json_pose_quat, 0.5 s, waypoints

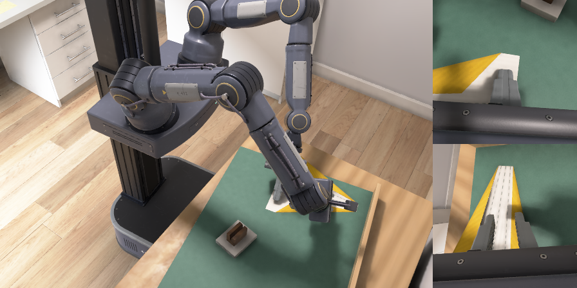R 638 -117 42, 18 63 -75, 30 -76 -57, 28. L 499 -162 31, 11 -67 -73, -99 -16 0, 0. Base. Camera 686 -889 1039, -32 60 -74, 87 48 1
{"right": {"position": [0.638, -0.117, 0.042], "rotation": [0.325, -0.929, -0.116, -0.136], "gripper": 0.028}, "left": {"position": [0.499, -0.162, 0.031], "rotation": [0.238, 0.710, -0.602, 0.278], "gripper": 0.000}, "base": [0.000, 0.000, 0.000]}

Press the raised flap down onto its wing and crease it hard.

{"right": {"position": [0.606, -0.135, 0.027], "rotation": [0.320, -0.935, -0.108, -0.110], "gripper": 0.030}, "left": {"position": [0.499, -0.162, 0.023], "rotation": [0.232, 0.714, -0.601, 0.275]}, "base": [-0.001, 0.000, 0.000]}
